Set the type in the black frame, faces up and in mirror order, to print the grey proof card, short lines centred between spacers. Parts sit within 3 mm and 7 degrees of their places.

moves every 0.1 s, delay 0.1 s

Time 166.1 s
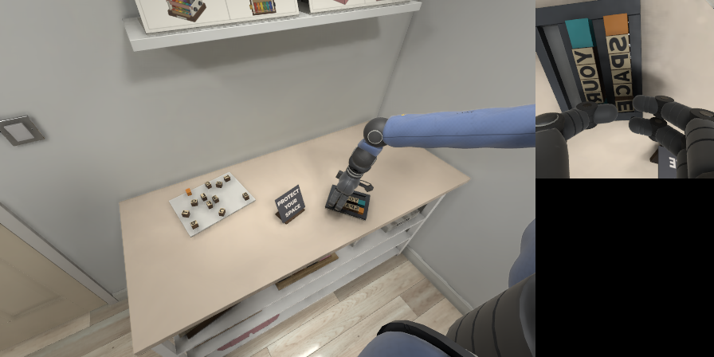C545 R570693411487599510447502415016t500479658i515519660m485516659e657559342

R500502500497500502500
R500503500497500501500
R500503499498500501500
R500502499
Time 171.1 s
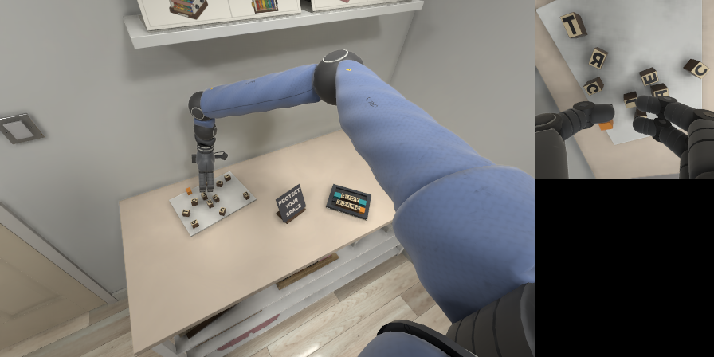C545 R431684424483598491528496404024t500476659i515523661m485522660e538558390

R460508502501494501500e452510490
R472508502501496501500e463509492
R481508501501497500500e473510491
R490506500501498500500
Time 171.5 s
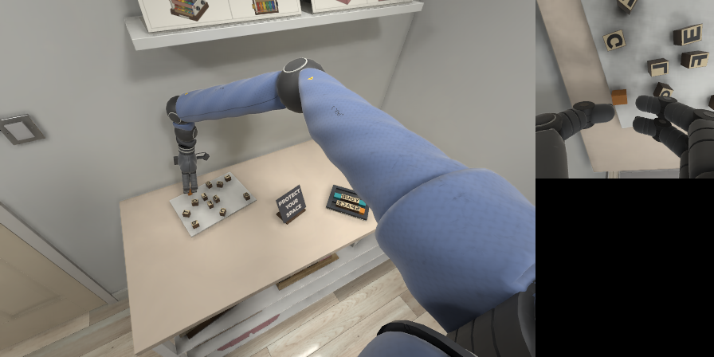C545 R414688426483598490537496407024t500476659i515523661m485522660e518561386

R494504499
hold
hold
hold
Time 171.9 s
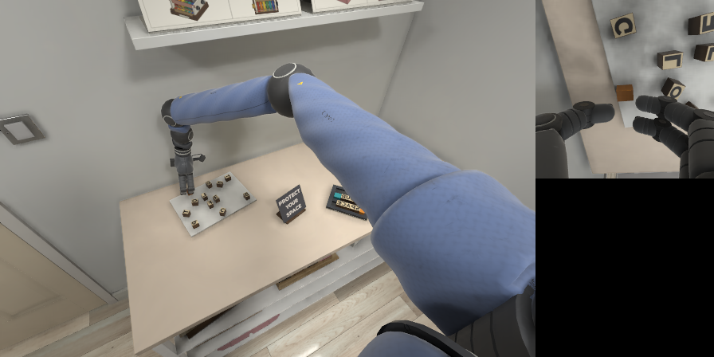C545 R411690426484598490539497408024t500476659i515523661m485522660e514563385

hold
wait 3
R501499498
hold
hold
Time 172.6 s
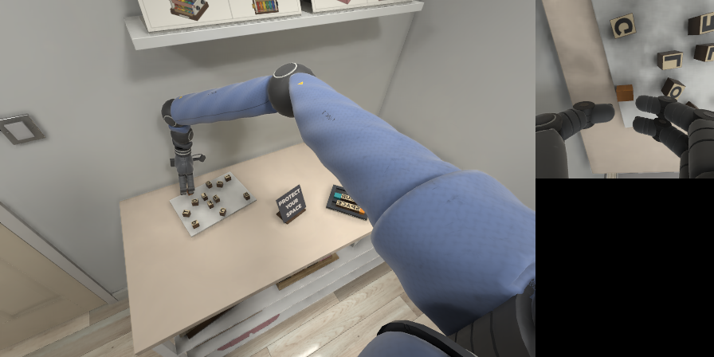C545 R411690426484598490539497408024t500476659i515523661m485522660e514563385

hold
R500503500
R501507500
R501508500
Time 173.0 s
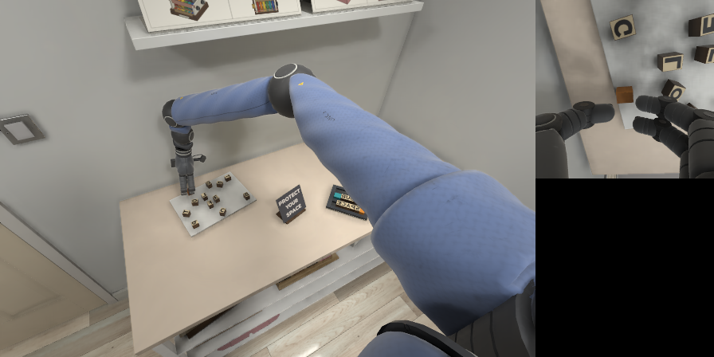C545 R411692427484598490539497408024t500476659i515523661m485522660e514564385

R501507500
R500506499
R500504498
R500502498
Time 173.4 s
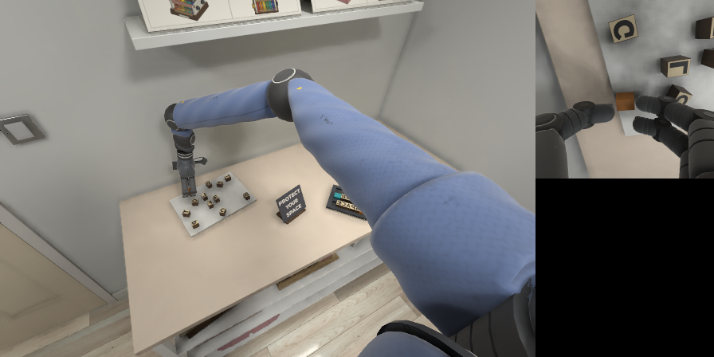C545 R411695427484598490539497408024t500476659i515523661m485522660e514566385

R500500499
hold
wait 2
Rt500506500i500494500m500496501
hold
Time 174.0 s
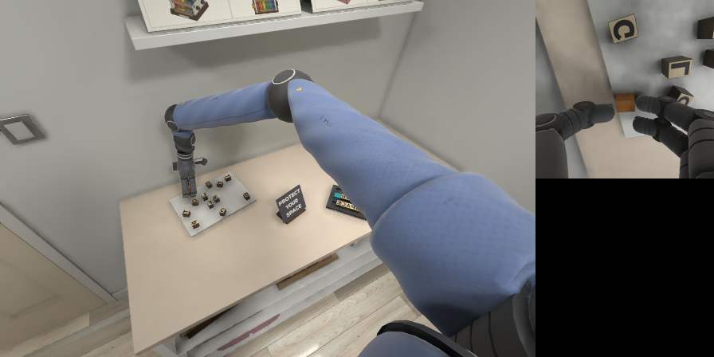C545 R412695427484598490539497408024t500476659i515523661m485522660e514567385

Ri500494499m500495500
Rt500499499i500499499m500500499
Rt500501498i500497498m500499499
Rt500503497i500496498m500499499
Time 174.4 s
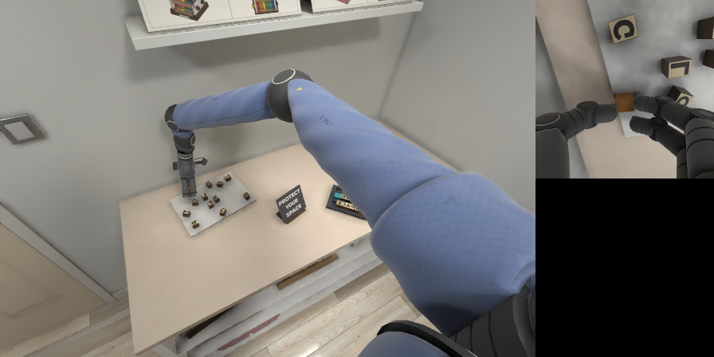C545 R412695427484598490539497408017t500479659i515519661m485518660e514566385

R499498498
R499496498m500498499
R500492499
R500489499i500495498
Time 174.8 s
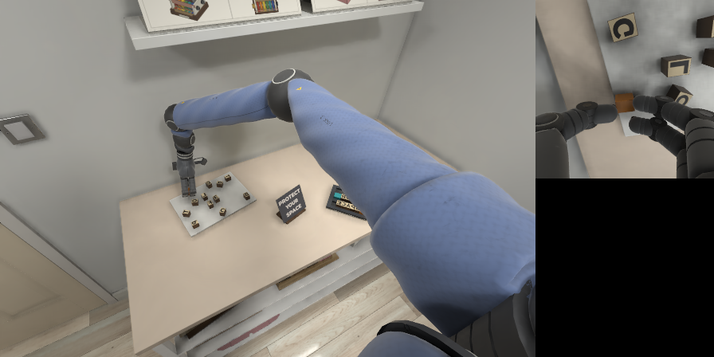C545 R411695427484598490539497408016t500479658i515519661m485516659e514566385

R500485499
R500481499
R503478499
R508478497500502500500
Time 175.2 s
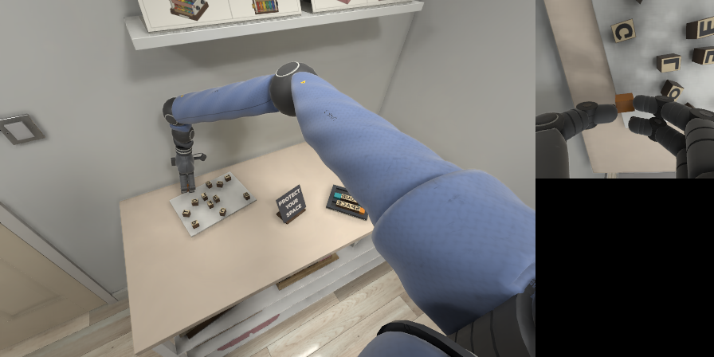C545 R412688427483598490539497408016t500479658i515519661m485516659e515563385

R518480496500504500500
R529485496500505500500
R541489495500507500500
R550492494500509500500
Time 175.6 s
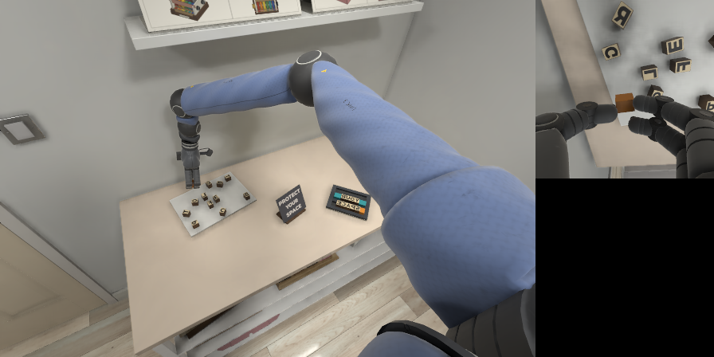C545 R421681426483598492533498406016t500479658i515519661m485516659e527558388

R555493494500509499500e557496506
R556494493500509499500e555496503
R555493493500510499500e555497500
R555490494500510500500
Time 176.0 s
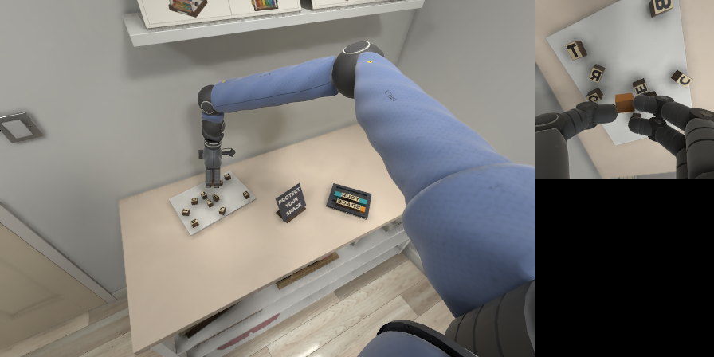C545 R444678424482598496519499402016t500479658i515519661m485516659e551555390

R556492492499510500500
R556487494499510499500
R555484494500509499500e553490491
R555482494500509499500
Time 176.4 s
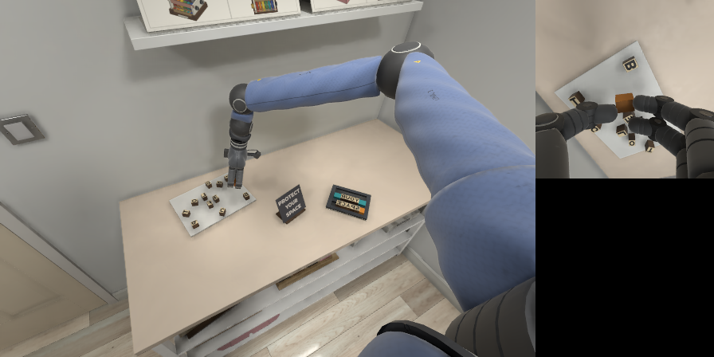C545 R468675422482598498504499400016t500479658i515519661m485516659e576554388

R555479493500510499500
R555476494500510499500
R556476493499510499500e550489481
R556477493499510499500e551488478
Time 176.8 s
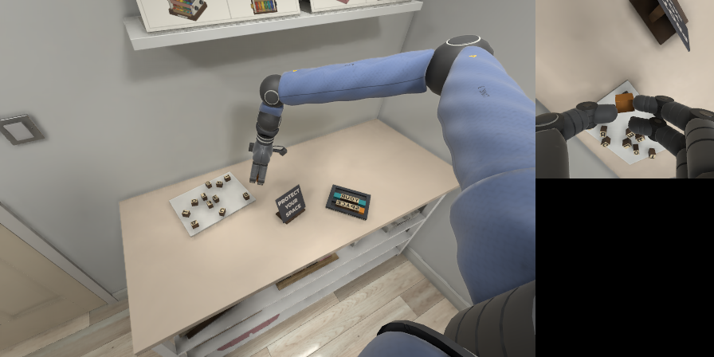C545 R491666420482598502490500401016t500479658i515519661m485516659e600549382

R555481494500510499500
R555488493500509499500
R555490494500509499500
R555496494499510499500e543501473
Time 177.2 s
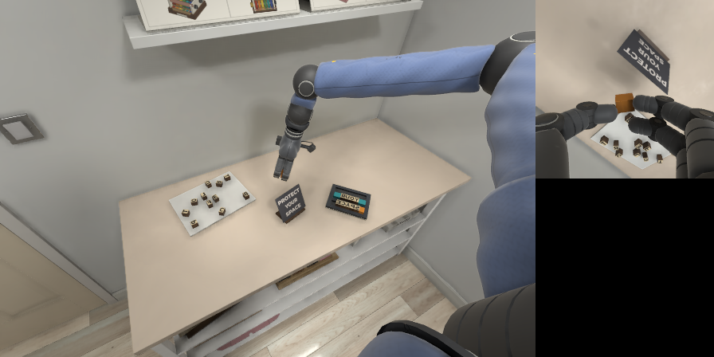C545 R515659417483598505476500403016t500479658i515519661m485516659e622545372

R555500494499510499500e541502472
R555504493500510499500e540505470
R556510493500510499500e538510469
R556517493500510499500e537511468
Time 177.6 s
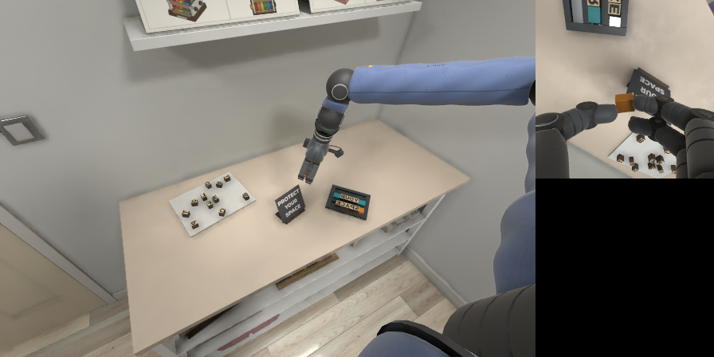C545 R539660415485599507462500408016t500479658i515519661m485516659e640546359

R552525494500509499500t500503500i500494497e532512471
R544532495500508499500e525514477
R534534496500506499500
R524533496501505499500
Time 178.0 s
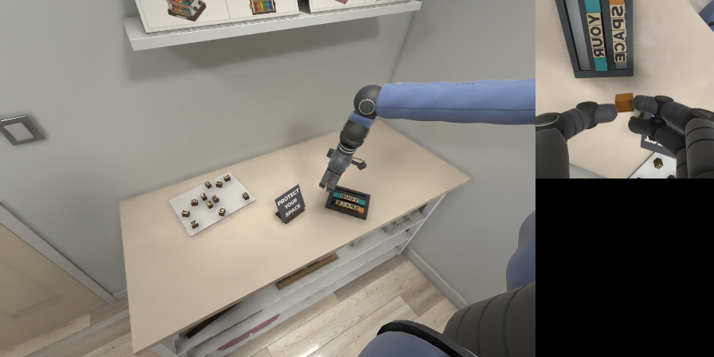C545 R559673414486599508450500413016t500479659i515519660m485516659e653551347

R516532497
R508534498
R503527499
R500513499500501500500
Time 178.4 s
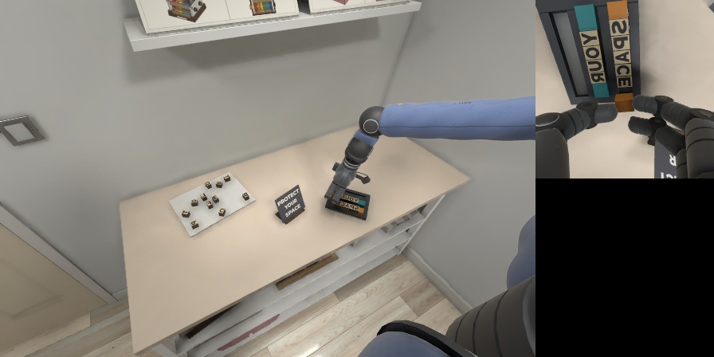C545 R565688413487599509447501415016t500479660i515519660m485516659e655557345

hold
R499497498
hold
hold
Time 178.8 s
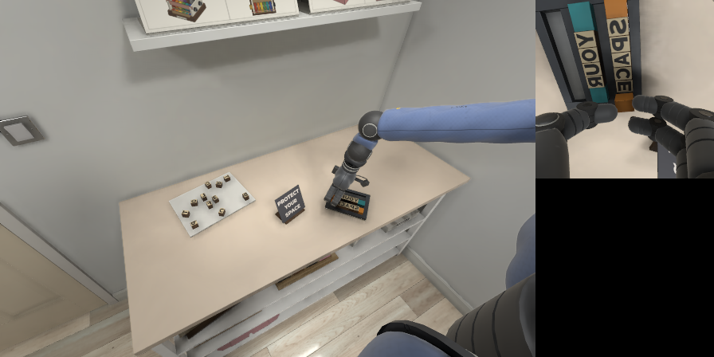C545 R566690413487599509447501415016t500479660i515519660m485516659e655558345

hold
R498498500
Rt500504498m500499500
hold
hold
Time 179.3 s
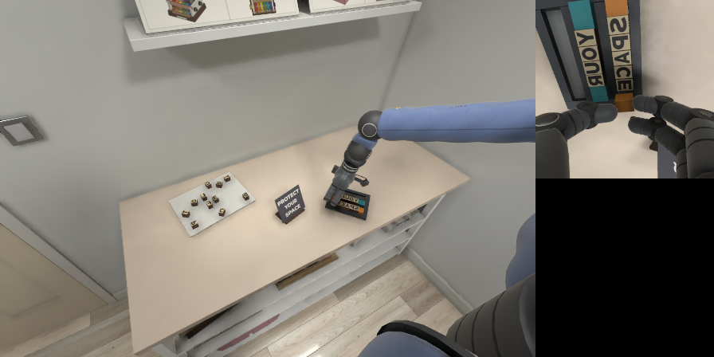C545 R565689413487599509447501415016t500479660i515519660m485515659e654558345

R499502498503501498500
R498505497504501497500e496500504
R499507497503501498500
R501506498
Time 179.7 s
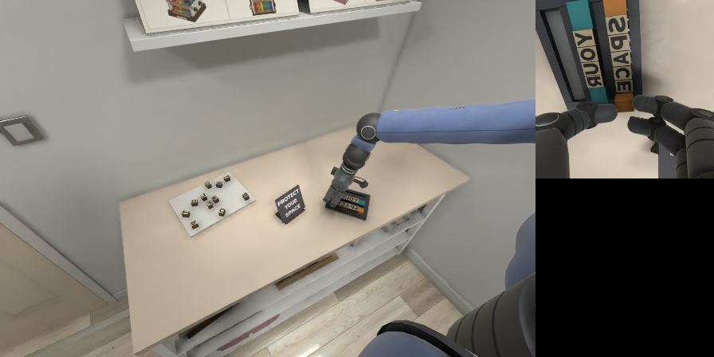C545 R565691413489599512446504416015t500479660i515519660m485515659e654558346

R502505498
R501502499
R499501498
hold
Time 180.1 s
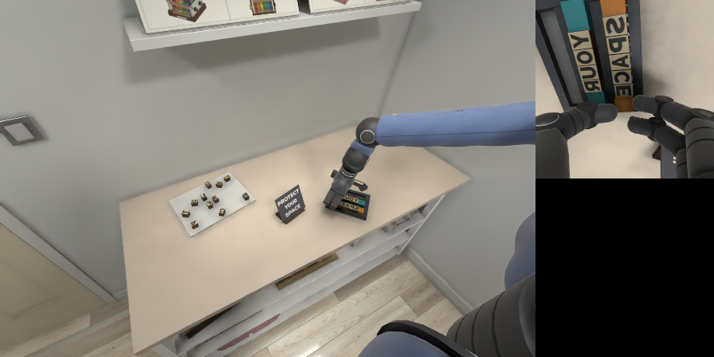C545 R566694413490599513446505416015t500479660i515519660m485515659e654559346

R499500498499500500500
R500500499498500501500
R500502500497500501500
R500503500497500501500
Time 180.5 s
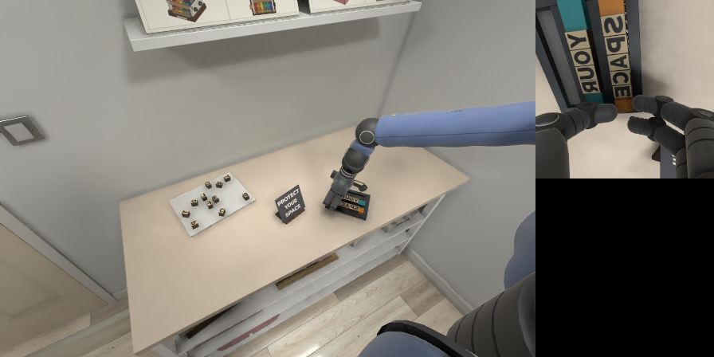C545 R565694412489599511446504416015t500479660i515519660m485515659e653559346

R499503500497500501500
R500502499
hold
hold
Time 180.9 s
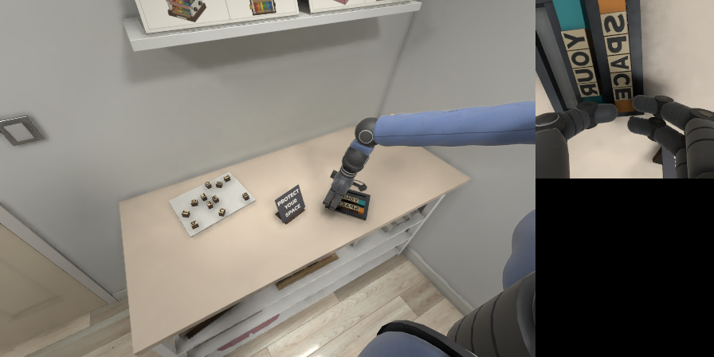C545 R566696413488599508446500416015t500479660i515519660m485515659e652560347

R499498499
hold
Ri500496499
Rt500501499i500499499
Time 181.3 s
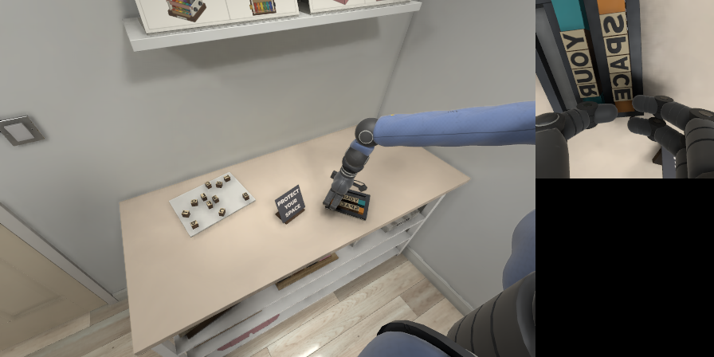C545 R566696413488599508446500416015t500479660i515519660m485515659e652560348

Rt500499500i500501500m500501500
Rt500497500i500502500m500502500
Rt500496500i500504500m500504500
Rm500506501
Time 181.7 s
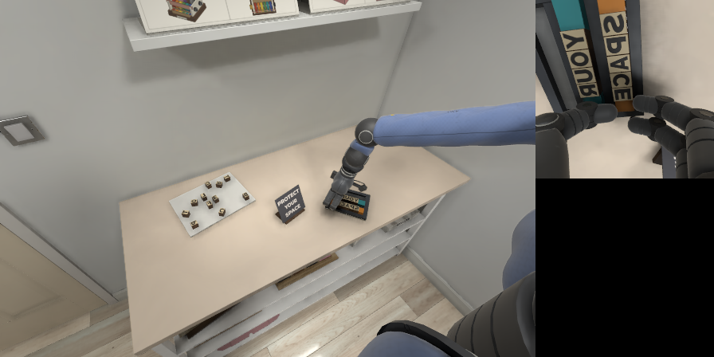C545 R566696413488599508446500416017t500478659i515520661m485516659e652560347

hold
hold
hold
R499496499
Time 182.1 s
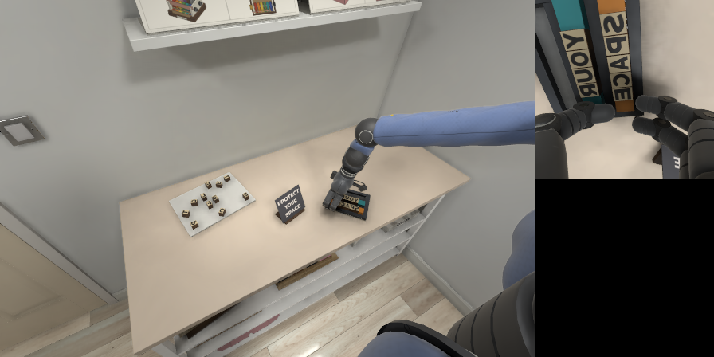C545 R566696413488599508446500416024t500476659i515523661m485521659e652560348

R499493499
R499489499
R499483498500499500500
R494466497500497500500m500501501
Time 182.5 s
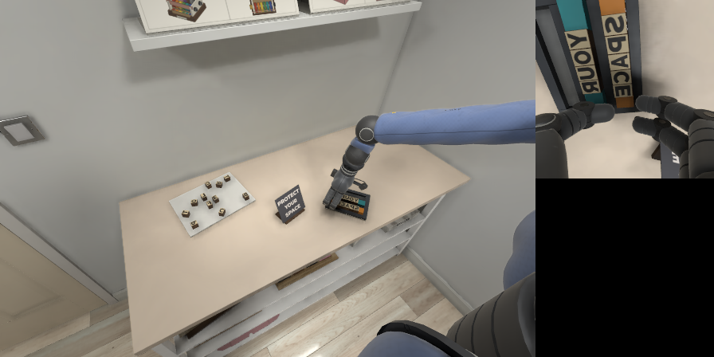C545 R565693413488599508446500416024t500475659i515523661m485521659e653559347

R487450496500494500500t500501500i500499500e503484498
R476451494500488500500e497484505
R465461492500481500500e487486513
R454469491499476500500e478488522
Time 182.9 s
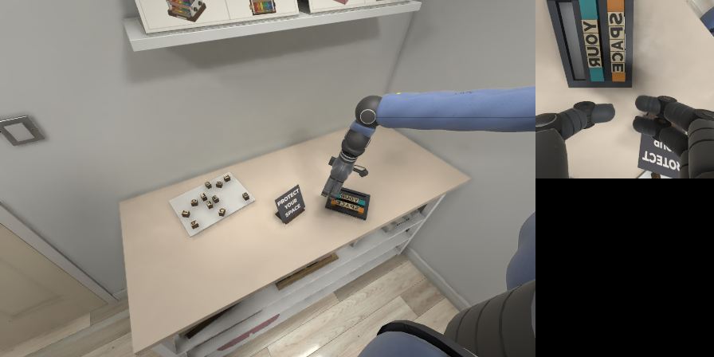C545 R558676411486599507457500410024t500476659i515522660m485522660e654554346

R448471489499473500500e473486526
R445471488499471500500
R445471487499470501500
R445480486499471501500
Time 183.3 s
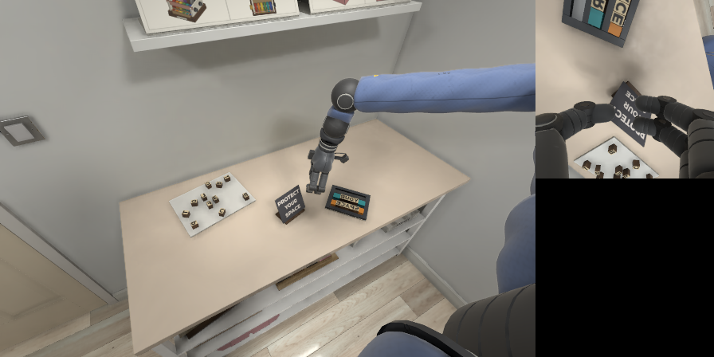C545 R537664406485599500496499400023t500476659i515522660m485522660e643548356

R445486487500471500500e458490530
R445492488500471500500e455490530
R445496488499471501500e453493528
R445499487499471501500e450496527
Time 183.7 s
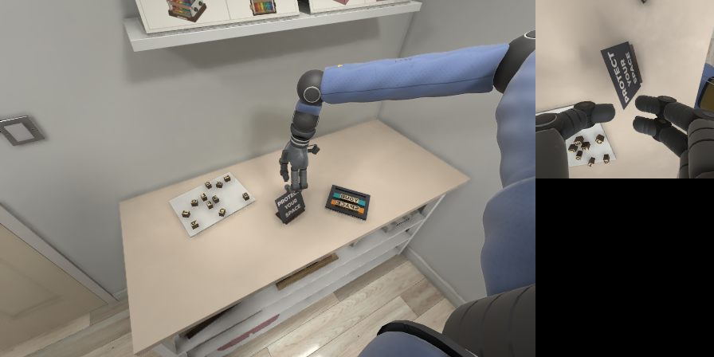C545 R514659401486599493538499408023t500476659i515522660m485522660e625543369

R445499487499471500500e448495526
R445502487500472500500e443497525
R445507487500472500500e440501523
R445514488499471501500e439503520
